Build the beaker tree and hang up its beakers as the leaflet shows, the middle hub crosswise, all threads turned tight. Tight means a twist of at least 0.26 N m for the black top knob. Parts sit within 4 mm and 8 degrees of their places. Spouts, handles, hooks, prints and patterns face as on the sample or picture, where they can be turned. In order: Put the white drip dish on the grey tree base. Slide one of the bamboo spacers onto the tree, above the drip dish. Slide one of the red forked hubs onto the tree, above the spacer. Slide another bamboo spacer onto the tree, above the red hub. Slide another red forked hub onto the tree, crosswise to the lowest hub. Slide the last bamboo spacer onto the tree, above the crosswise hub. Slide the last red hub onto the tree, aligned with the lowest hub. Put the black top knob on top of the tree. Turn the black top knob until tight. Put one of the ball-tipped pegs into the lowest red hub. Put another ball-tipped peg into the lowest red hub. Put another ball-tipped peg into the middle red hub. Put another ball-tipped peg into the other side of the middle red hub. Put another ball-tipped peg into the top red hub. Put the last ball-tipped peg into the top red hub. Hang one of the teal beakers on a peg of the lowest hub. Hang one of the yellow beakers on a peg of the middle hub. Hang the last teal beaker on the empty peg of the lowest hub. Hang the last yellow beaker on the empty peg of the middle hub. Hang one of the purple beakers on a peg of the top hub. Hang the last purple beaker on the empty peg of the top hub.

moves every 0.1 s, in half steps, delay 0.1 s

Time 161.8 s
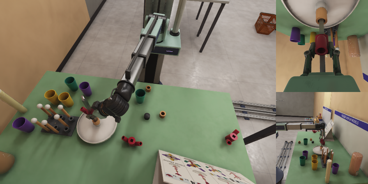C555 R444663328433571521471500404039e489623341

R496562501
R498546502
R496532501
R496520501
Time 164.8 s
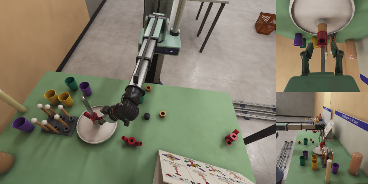C555 R456665325433571520472501404055e498628338

R635478506497496493500
R639488515497494493503
R640498521499494494500
R642506526499494492505
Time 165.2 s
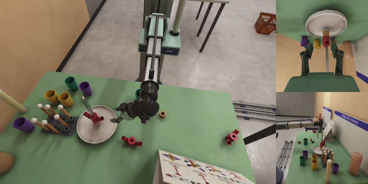C555 R478662326434573517475500403058e516623341

R639510529499494492500
R639514531499494492503
R638516533497494491500
R638520533497494491500
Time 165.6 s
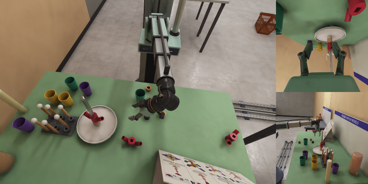C555 R497663331436576515478500403064e534623347

R638522533497494491500
R636526535500494490500
R636530535500494490500
R634536537500494490503
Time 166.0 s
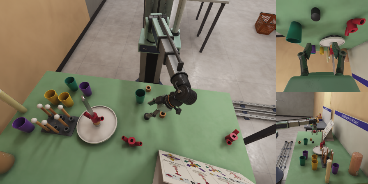C555 R522667337440579512482500402064e552624354

R628548536499494492500
R616560534499494492500
R585572526499496494500
R554576519
